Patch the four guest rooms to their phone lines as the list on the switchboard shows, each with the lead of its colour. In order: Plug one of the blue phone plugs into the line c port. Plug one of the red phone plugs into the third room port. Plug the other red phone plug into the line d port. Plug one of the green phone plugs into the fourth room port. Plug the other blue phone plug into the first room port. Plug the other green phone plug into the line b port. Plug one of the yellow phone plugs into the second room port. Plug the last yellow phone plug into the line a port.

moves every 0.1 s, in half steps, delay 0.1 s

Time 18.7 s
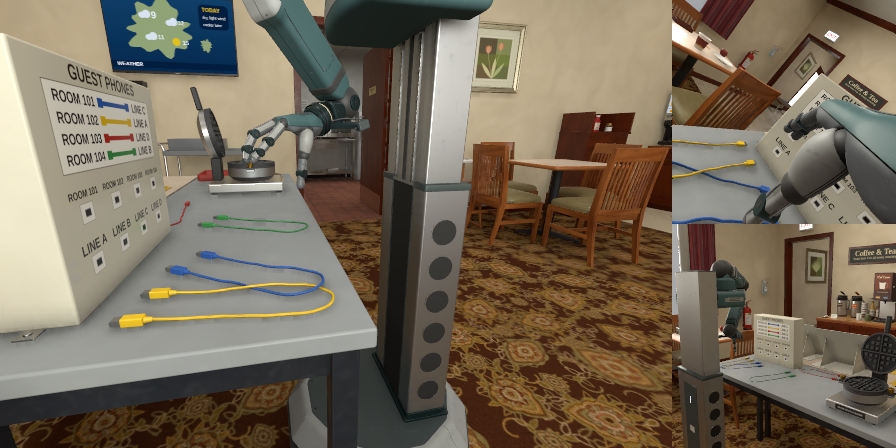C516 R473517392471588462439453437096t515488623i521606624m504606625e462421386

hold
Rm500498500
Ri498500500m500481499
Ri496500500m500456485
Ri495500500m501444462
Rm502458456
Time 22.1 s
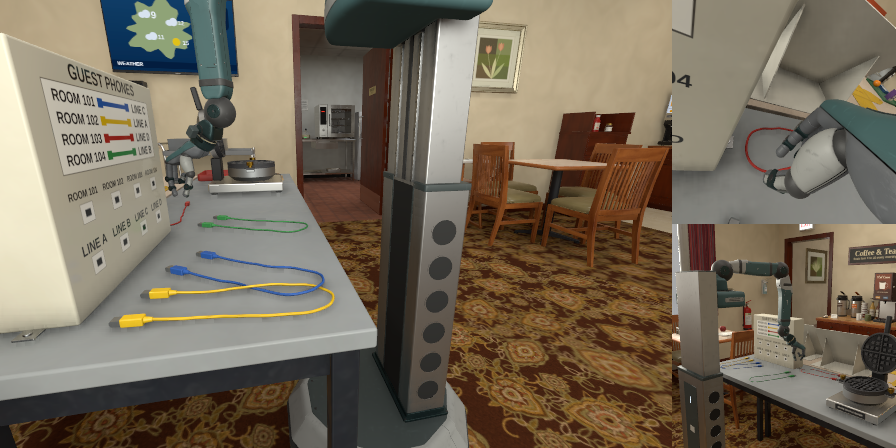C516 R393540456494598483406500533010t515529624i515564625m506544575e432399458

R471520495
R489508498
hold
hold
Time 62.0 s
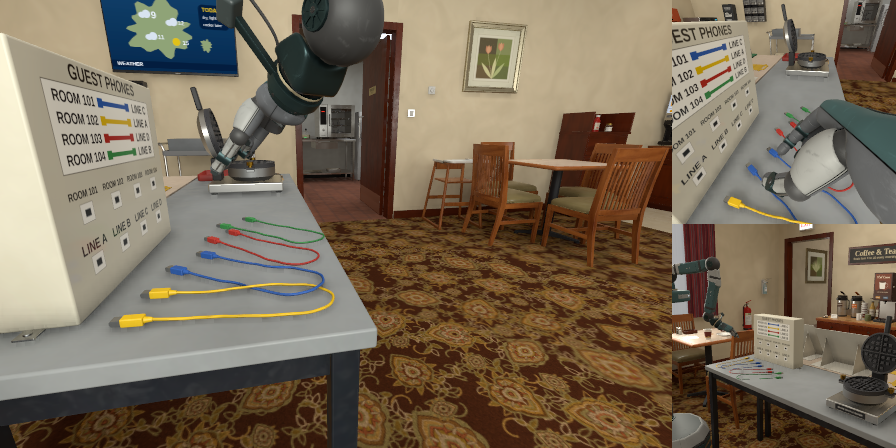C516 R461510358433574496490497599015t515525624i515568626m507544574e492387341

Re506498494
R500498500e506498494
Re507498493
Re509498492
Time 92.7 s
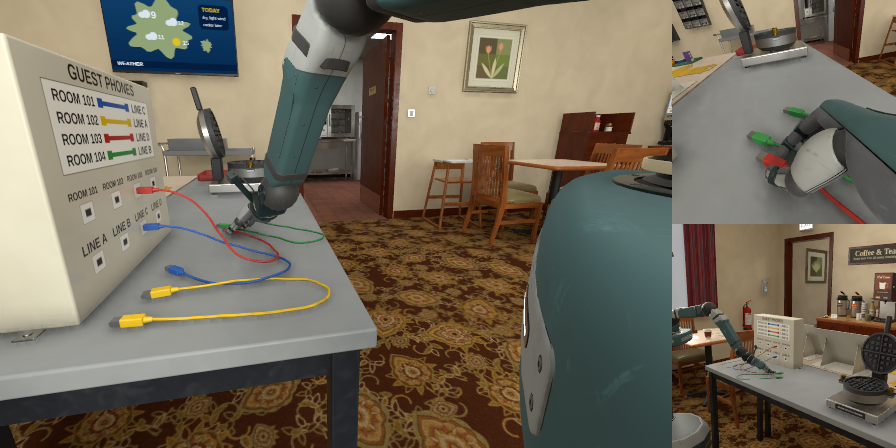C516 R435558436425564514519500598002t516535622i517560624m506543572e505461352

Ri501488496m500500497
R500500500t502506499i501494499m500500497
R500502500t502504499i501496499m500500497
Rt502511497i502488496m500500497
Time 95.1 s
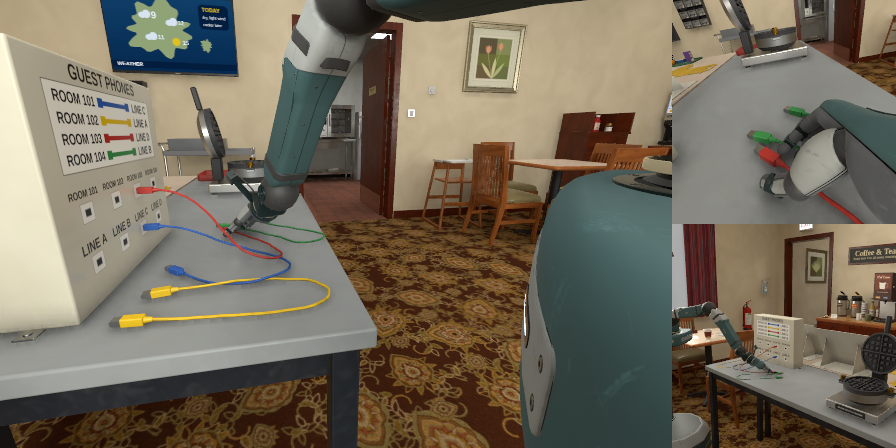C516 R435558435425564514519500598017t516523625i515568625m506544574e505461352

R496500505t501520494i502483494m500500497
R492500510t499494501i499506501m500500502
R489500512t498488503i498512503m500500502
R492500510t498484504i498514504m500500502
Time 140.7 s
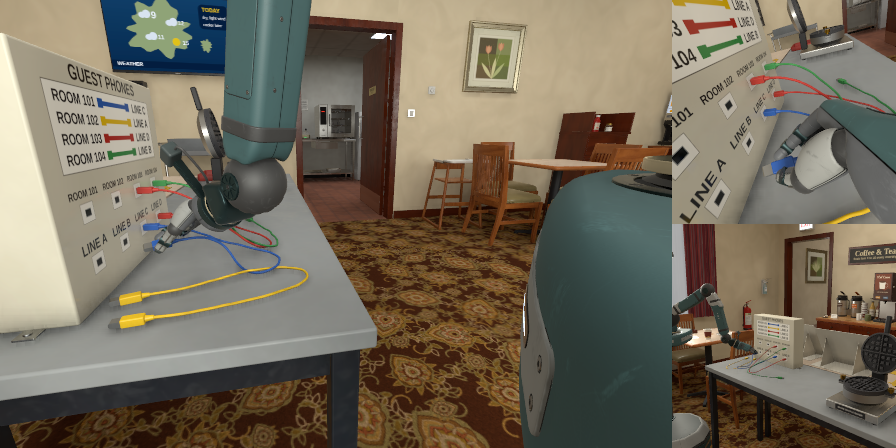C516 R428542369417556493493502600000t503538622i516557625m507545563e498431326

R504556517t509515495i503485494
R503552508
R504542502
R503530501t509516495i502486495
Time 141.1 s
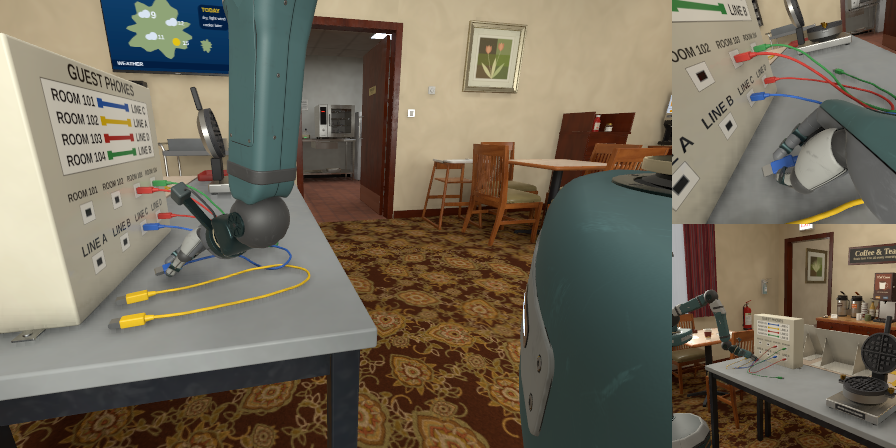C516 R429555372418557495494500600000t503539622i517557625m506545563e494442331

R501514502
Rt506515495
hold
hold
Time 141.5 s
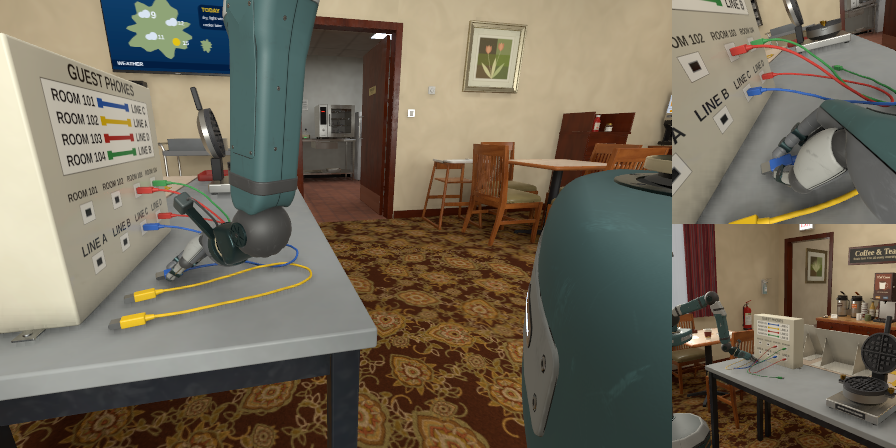C516 R429557373418557495494500600000t507539623i518559626m506545563e493444332

hold
hold
hold
hold
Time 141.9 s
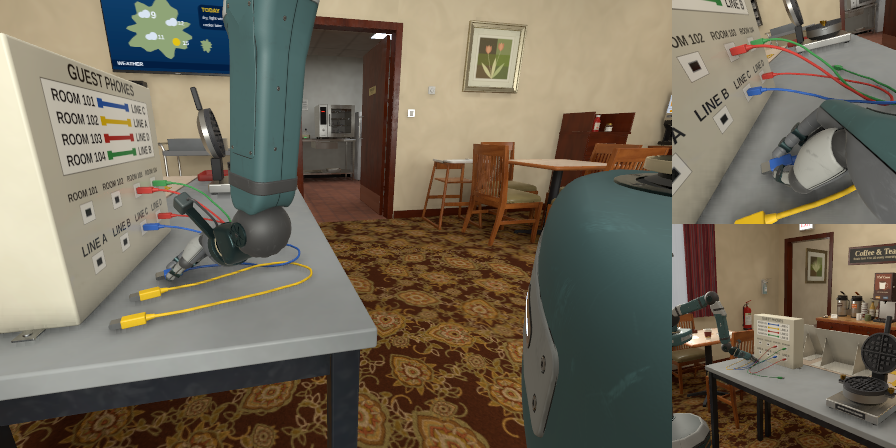C516 R429557373418557495494500600000t507539623i518559626m506545563e493444332

hold
R498500501
hold
R500502500
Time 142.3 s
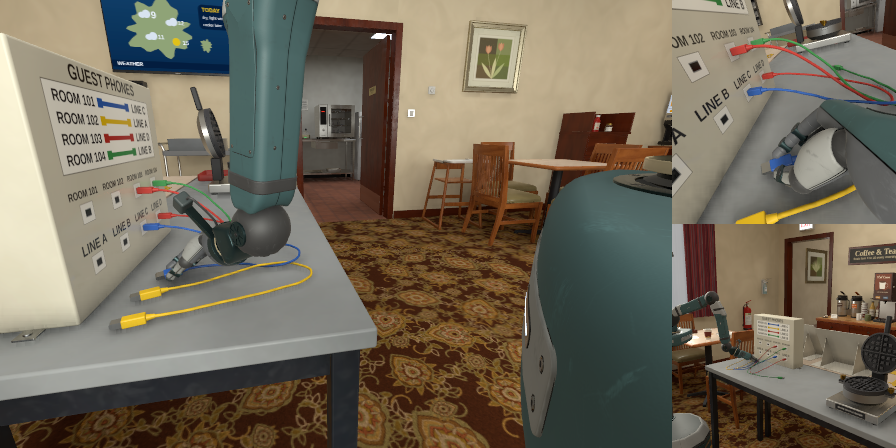C516 R429557373418557495494500600000t507539622i518559626m506545563e493444332

hold
R500500500
hold
hold
hold
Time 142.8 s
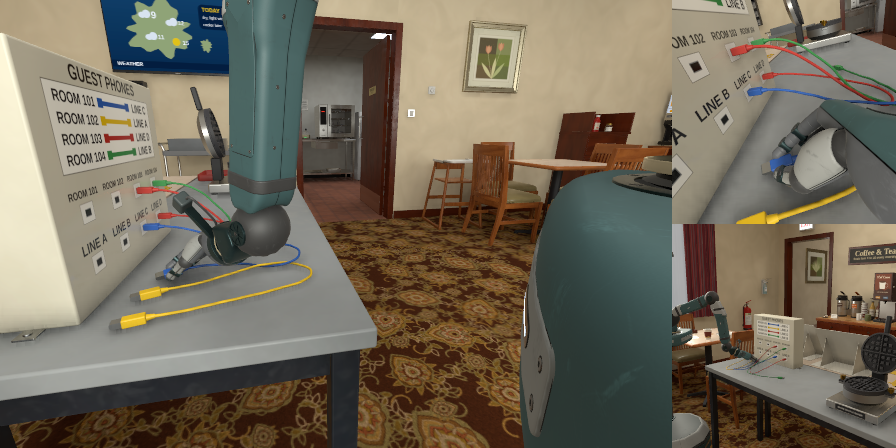C516 R429557373418557495494500600000t506539622i518559626m506545563e493444332

hold
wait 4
R500504500t502509498i500490497
R501508502t501501500i500498500
Rt500498500i500502500
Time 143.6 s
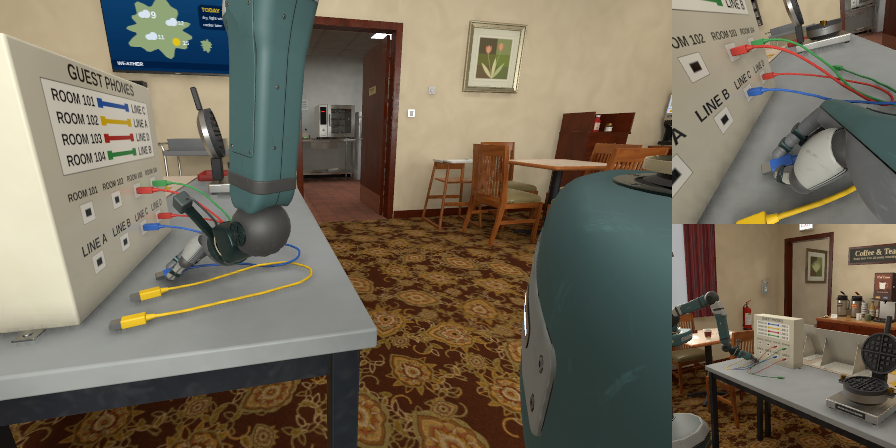C516 R429557373418557495494500600000t506539622i518559626m506545563e493444332

R500508500t499496500i500503500
Rt500491500i500506499m500500502
Rt503484501i499510498m500499505
Rt505481502i497509499m500498507
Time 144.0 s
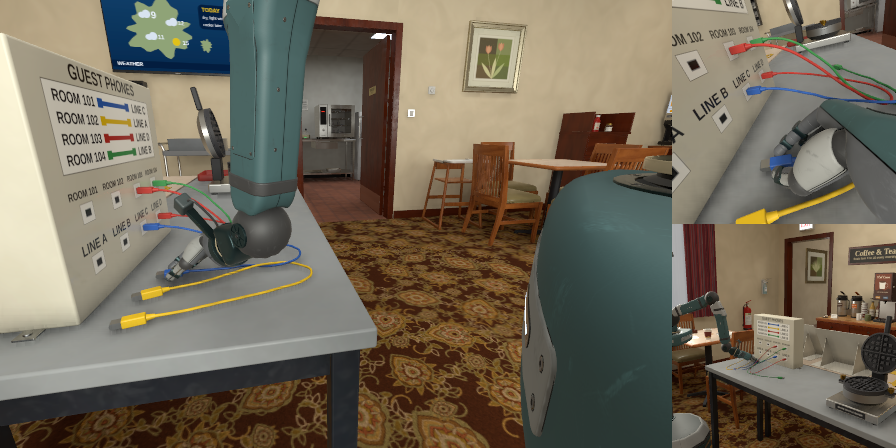C516 R429557373418557495494500600004t510536622i518565626m506545564e493445332

Rt505483502i497504500m500499507
Rt505489501m500500506
Rt502500500i499498500
Rt500505500
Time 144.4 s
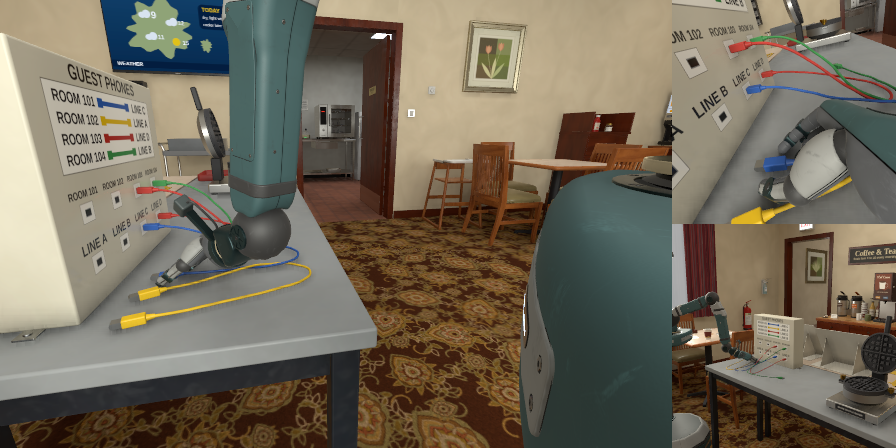C516 R429558373418557495494500600025t516517624i515571626m507543572e493445333

Rt499503500i500498500m500500502
R499500503t499502500i500499500
R499504506499502503500t500507499i501492499m499500500
Rt500504500i500499500m499500500
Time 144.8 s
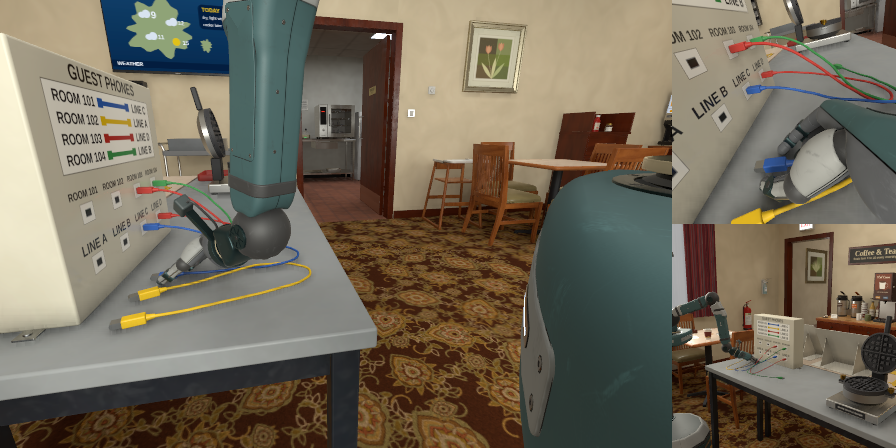C516 R429558373418557495494500600020t515521624i515570626m507543574e493445333

Rt501508499i501492498m500500499
Rt500500501i500503500m500500501
hold
Ri499505501
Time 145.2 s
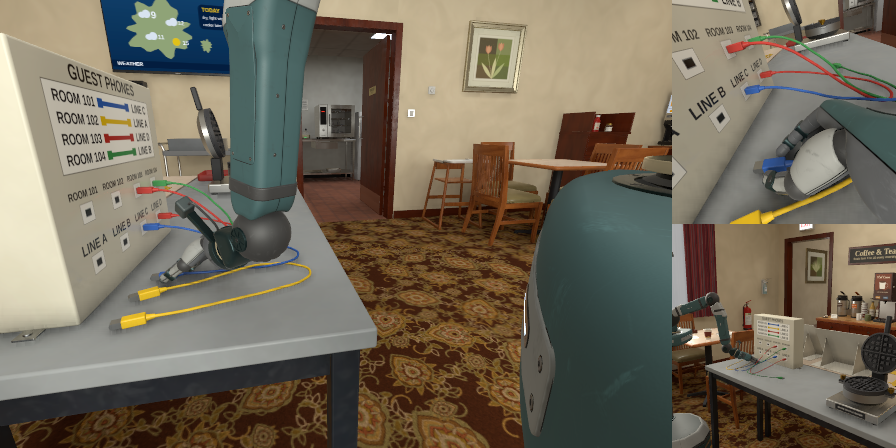C516 R429558373417556496495500600013t516527624i516566625m506543574e492446333

hold
R500502500t500503499
Rt500507500i500496500
Ri500495500
Ri500495500
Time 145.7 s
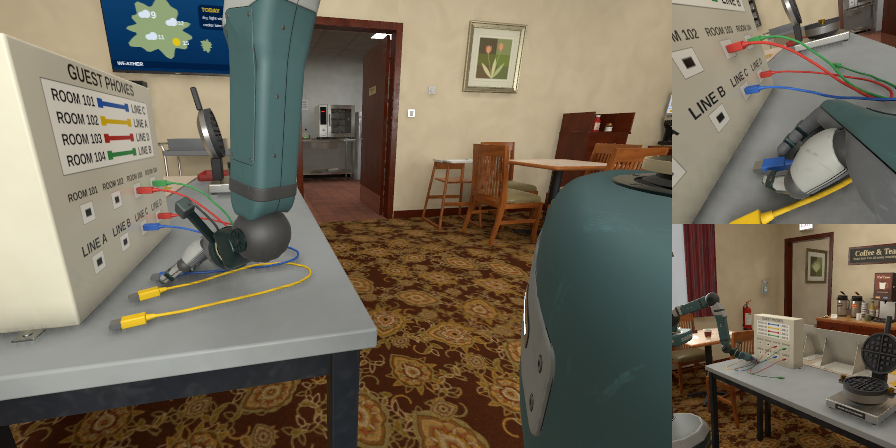C516 R429558373417556496495500600011t516529625i515567625m506543575e492446333

Rt499505500i500495500
Rt499506500i500495500
Ri500495500
Rt499506499i500494500
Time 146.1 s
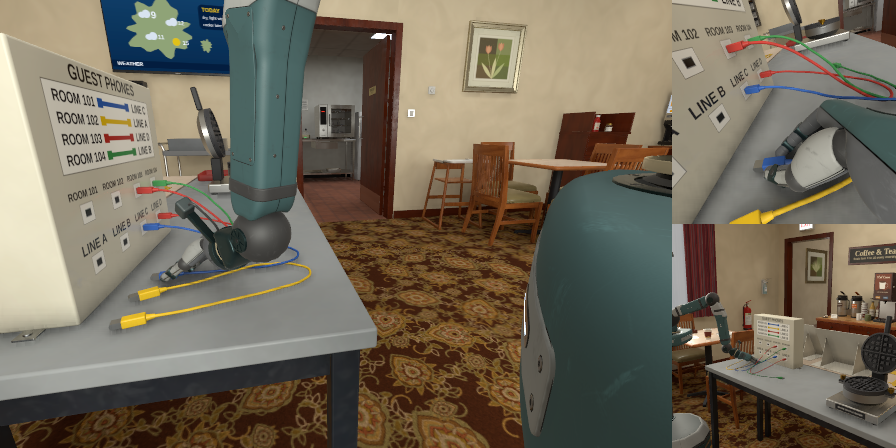C516 R429558373417556496495500600003t516534625i516562626m506543575e492446333

Rt500507497i501493498m500500499
Rt501517494i503484494m500500497
Rt502525489i504476489
Rt501519493i503483493m500500497
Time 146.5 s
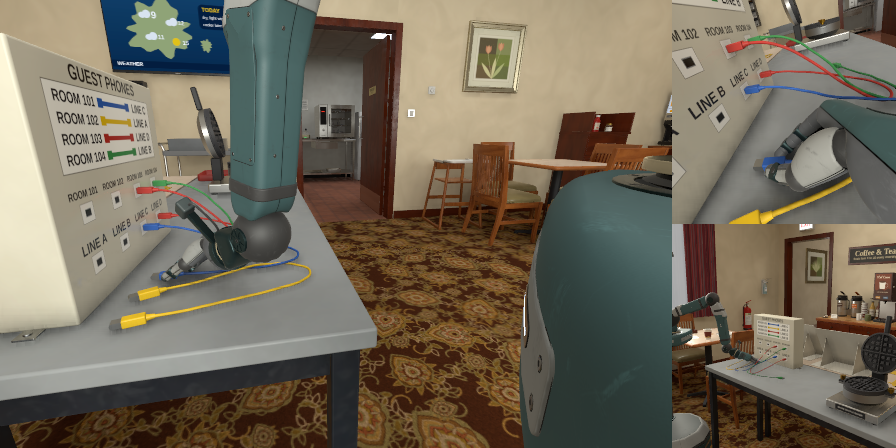C516 R429558373417556496495500600001t516536625i517559625m506544573e492446333

Rt500512496i498490496m500500497
Rt502513496i494489496m500500497
Rt502515494i499485494m500500497
Rt502512496i501488496m500500497
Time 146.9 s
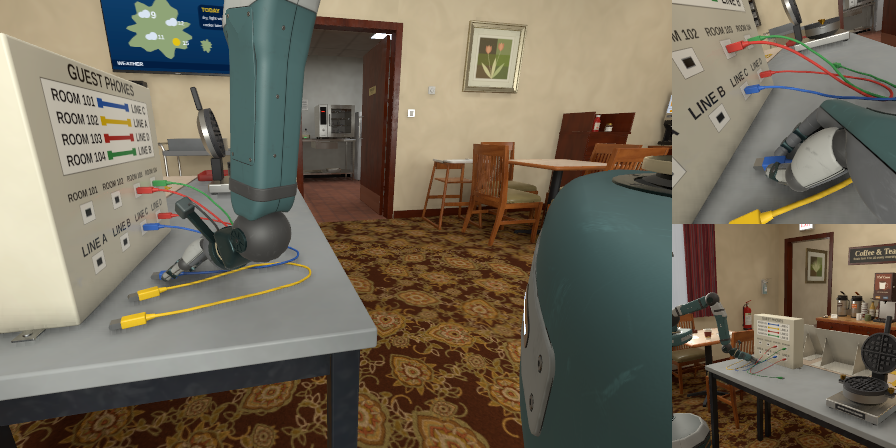C516 R429558373417556496495500600001t516536624i516560625m506544569e492446333

Rt501511496i501489496m500500497
R502488499m500500497
R506460498m500500497
R507434493m500500497
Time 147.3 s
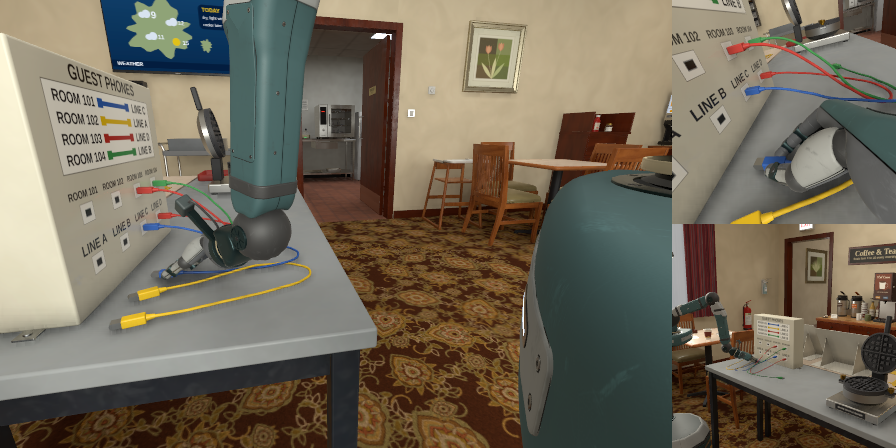C516 R429557373417556496495500600001t517536624i516560625m506544566e493445333

R506420484
R501414473501496502500m500501498
R499414462500494500500
R496418457500494500500
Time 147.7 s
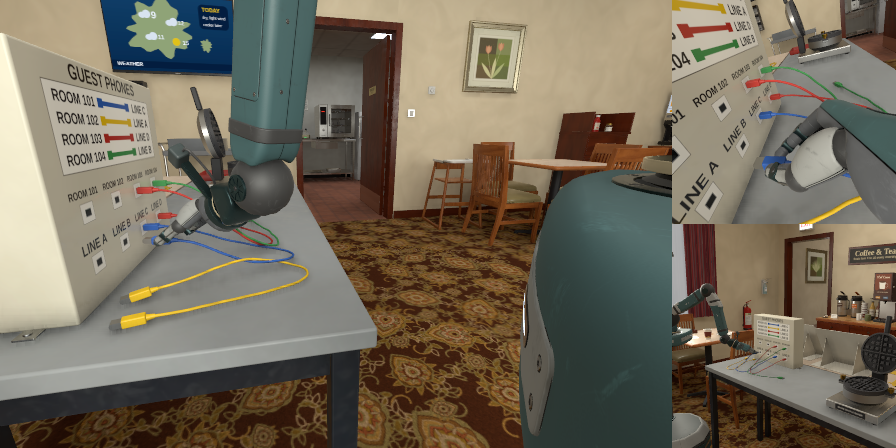C516 R430539369417556495493500600001t517536624i516560625m506544563e499431327

R484428458500492500500
R471450464500492500500
R462478475500492500500
R464498485500494500500
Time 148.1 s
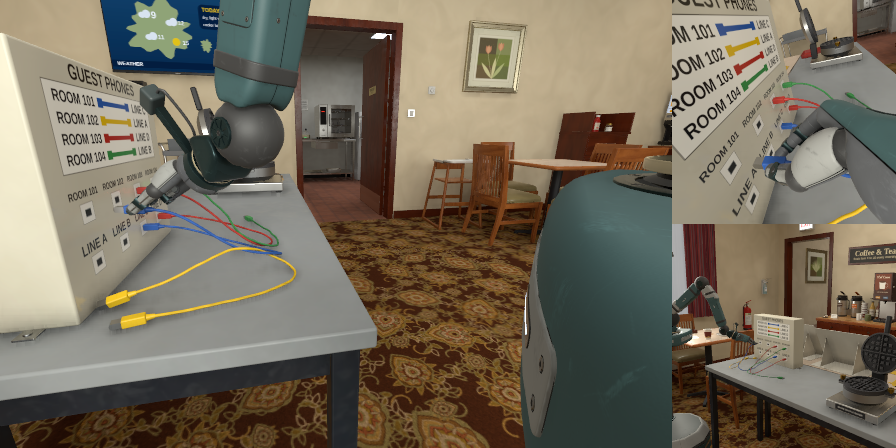C516 R426526361418556490487500599001t517536624i516560625m506545563e505419318

R480504494
hold
hold
hold
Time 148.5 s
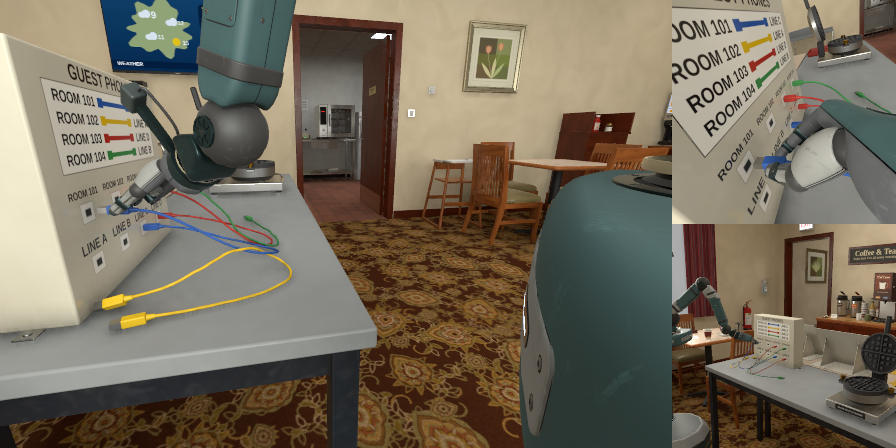C516 R423526360418556488485500599001t517536624i516560625m506545563e503420317

hold
hold
R497500499505496497500
R493498497509494496500
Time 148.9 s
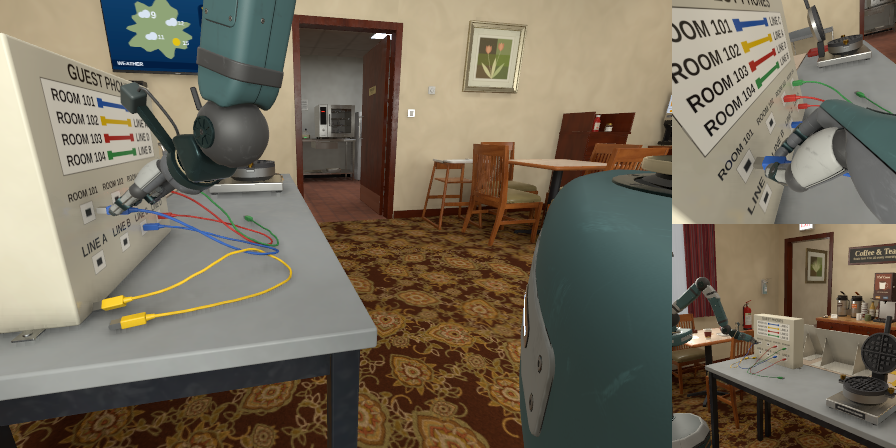C516 R423526360418556488485500599001t517536624i516560625m506545563e503420317

R493498497509494496500
R495500496508494495500
R493500497505496497500
R492498498
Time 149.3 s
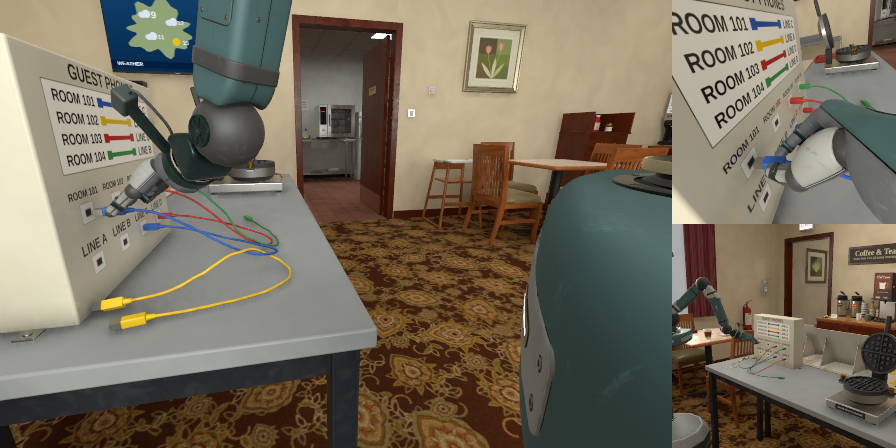C516 R421526359421560488480494598001t517536624i516560625m506545563e503420316

R492500498
R492500498500498500500
R494500499
R497500499
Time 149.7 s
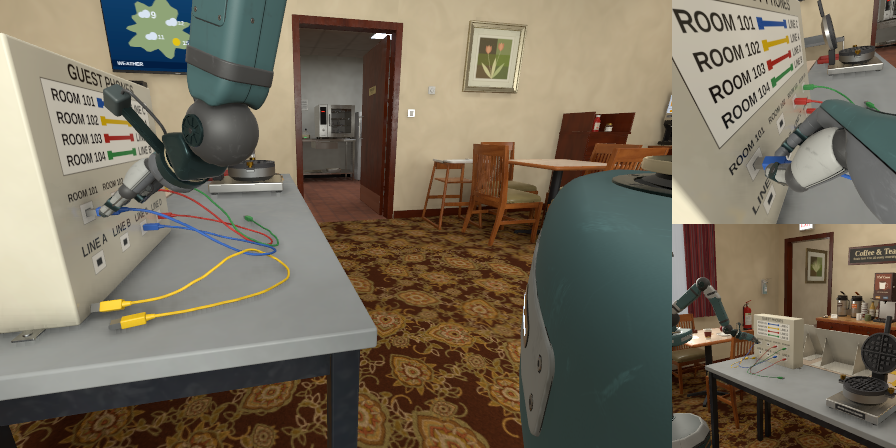C516 R419526359421560487480493598001t516536624i516560625m506545563e502420316

R497500499497502502500
R498502497493504504500t501512496i502488496
R498502497490504507500t501515495i502485495
R498502497487506506500t502517494i503483494
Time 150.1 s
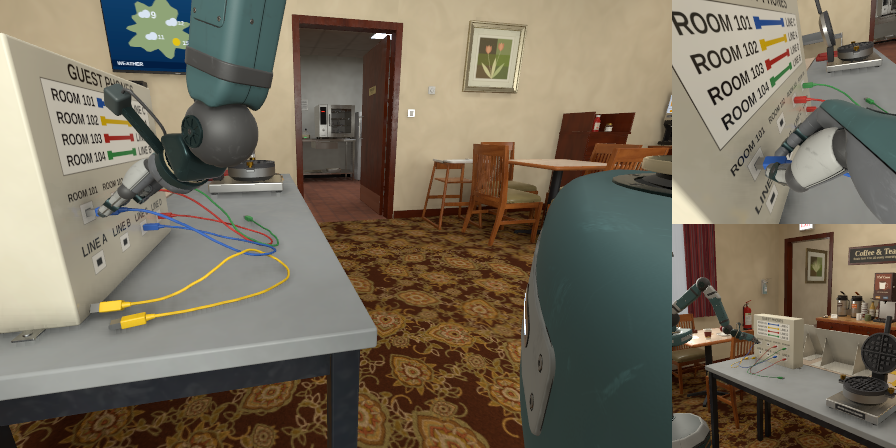C516 R419526358419558487481496598001t516536624i516560625m506545563e502421316

R497502495484508508500t502520492i504480492
R496502493484508508500t503522491i504478490
R497502495489504505500t503524490i504475489
R498500497t504523490
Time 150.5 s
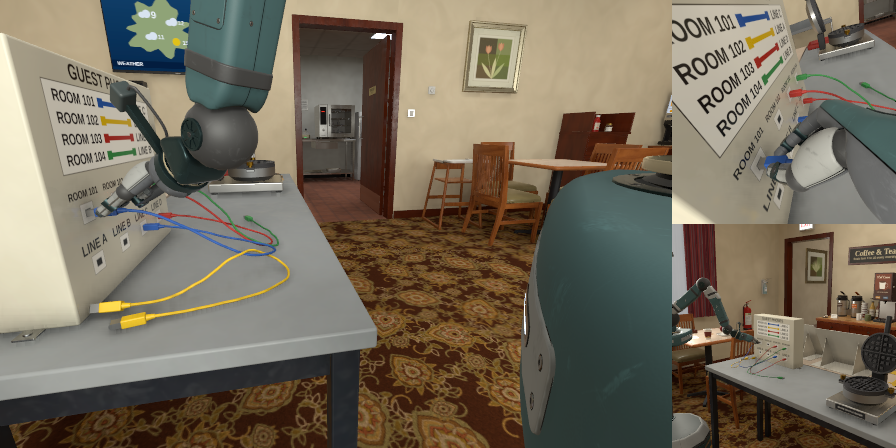C516 R419526358416552485487506599000t515537624i516560625m506545563e501421316

hold
hold
R491500494
R487500492t505531484i505468483
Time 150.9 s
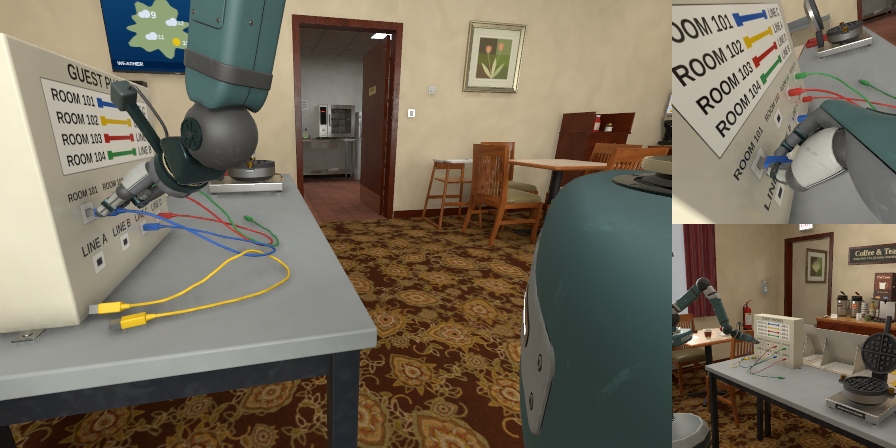C516 R419526357416551485487507599000t515537624i517560625m506545563e501421316

R482500490500498500500t505533483i506466481
R479500490500496500500t506533483
R476498489
R473500489501496502500
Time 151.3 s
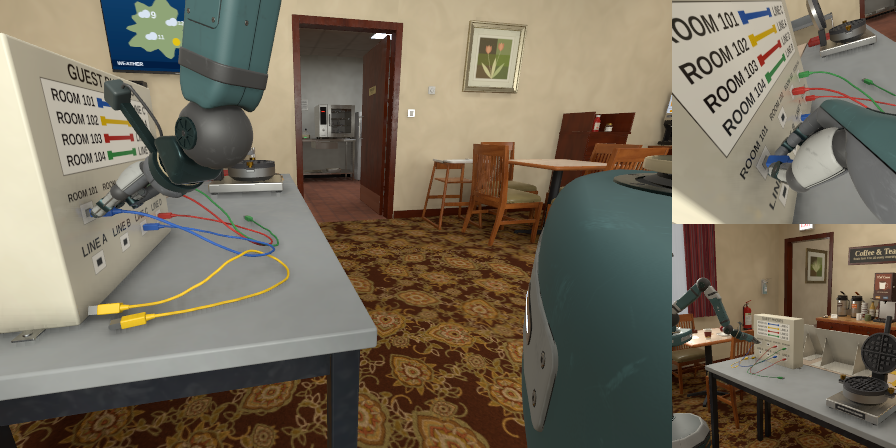C516 R418526357416551484486507599000t514538623i516560625m506545563e501421316

R476502489t506533482
R482502490
hold
hold
hold
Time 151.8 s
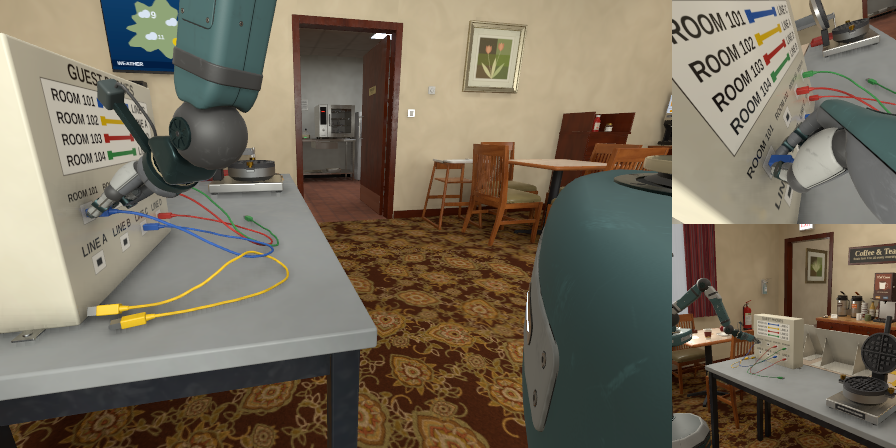C516 R416526356416551483485507599000t512541622i515562625m506545563e500422315

R493502500500500500500t507528486i507466483
R502502506500502500500t505521491i505474489
R501502504t501508498i501491498
Rt499500499i500502500
R499502503t499498499i500504500
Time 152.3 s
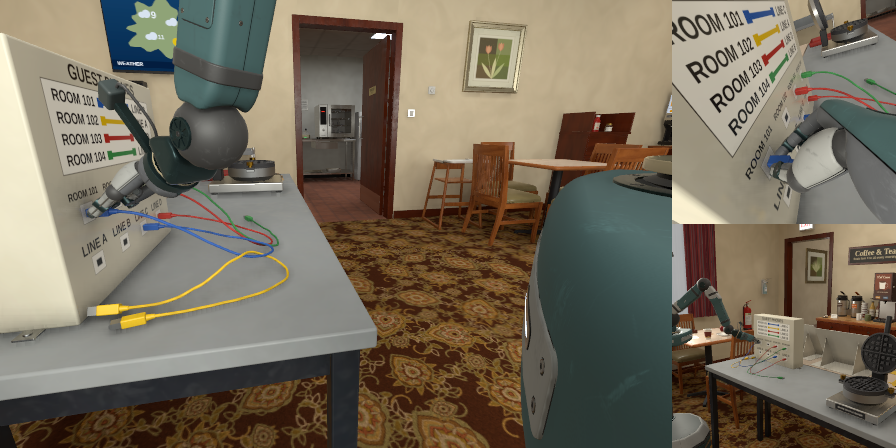C516 R416526356416551484486507599000t513539623i515562625m506545562e500421316

Rt500497499i500506500
Ri500504500
Ri499500500
Ri500498500
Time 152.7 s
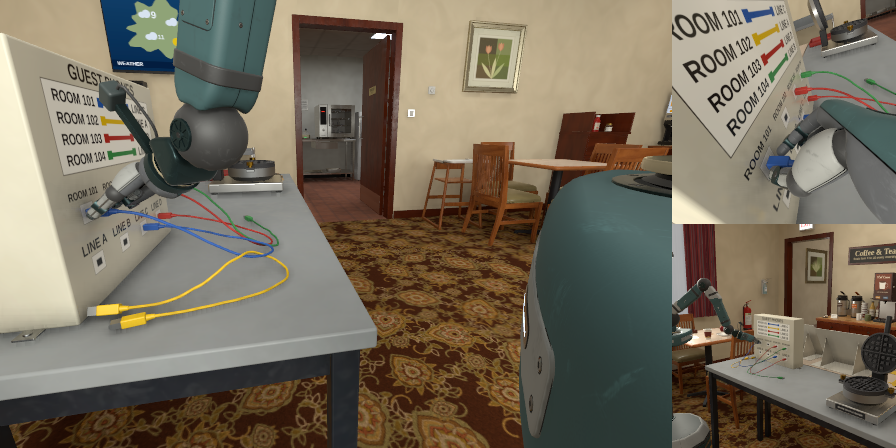C516 R416526357416551484486507599006t512535622i515567625m506545562e500422316

hold
R499500498
hold
Rt499501500
Rt500501500
R504494502t501492501i500505500m500500502
R522470505500504500500t502486501i500508500m500499507
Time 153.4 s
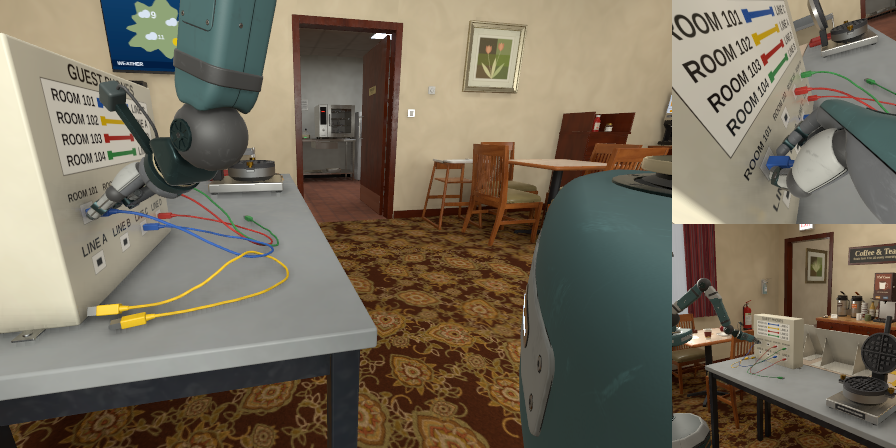C516 R416526357415551484486507599005t512535622i515566625m506545562e500422316

R541446511500506500500t503486502m500499505
R550440532500510500500t502492501m500500506
R544450557502514499500m500500506
R537474581502516499500
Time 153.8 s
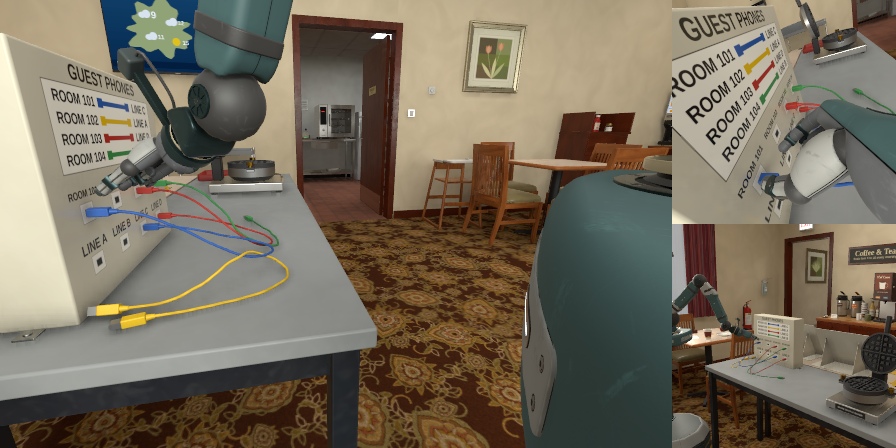C516 R422518359415551487489507599021t514522624i515573625m506544568e508414314

R534494595502518499500m500500502
R532504603502518496500m500500502
R533508605502516496500m500500501
R533508605503516498500
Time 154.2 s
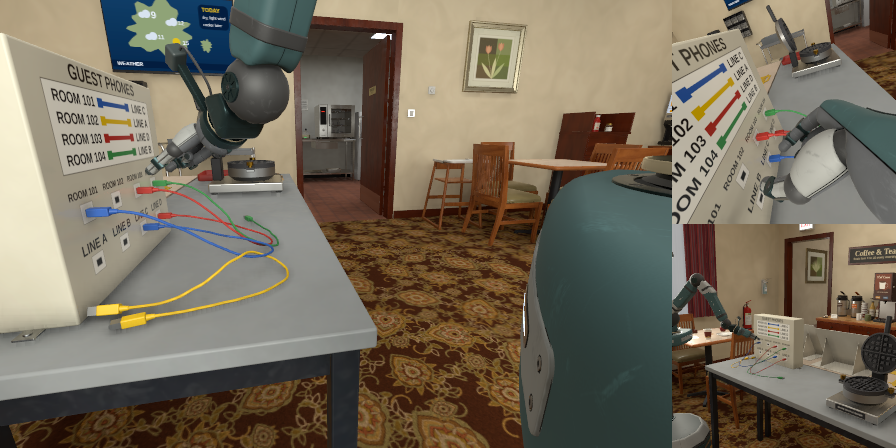C516 R431514380415552499502506600023t515521624i515574625m506544573e513414319

R535508604503516498500
R534508607503516498500
R534508607501516497500
R535508604501514497500
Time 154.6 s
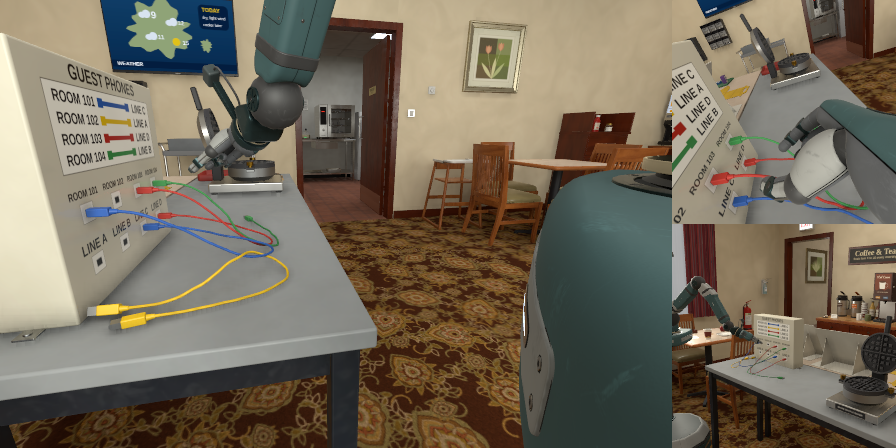C516 R437516403416554510514504599023t515520624i515574625m506543574e514419328

R535506604503514498500
R535510604503512498500
R535518604502512496500
R533534598501512497500
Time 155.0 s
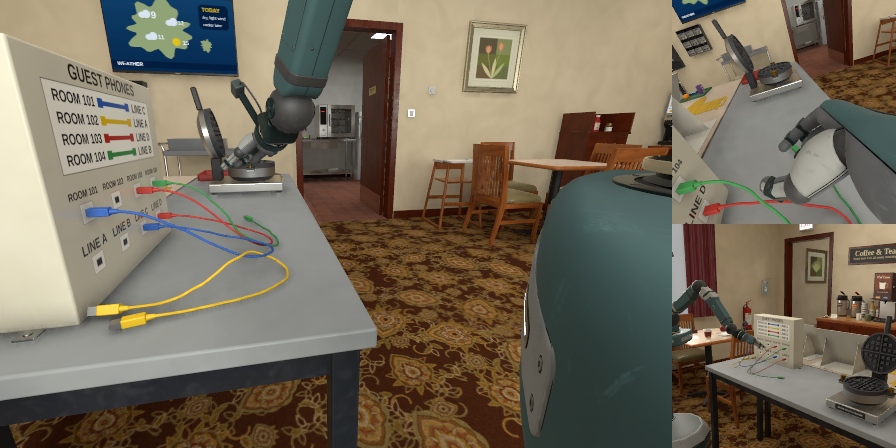C516 R444518425419555519524502597023t515520624i515574625m506543574e515426338

R530552590502510499500
R527570578502508499500
R524582566502506499500
R521586558502506499500
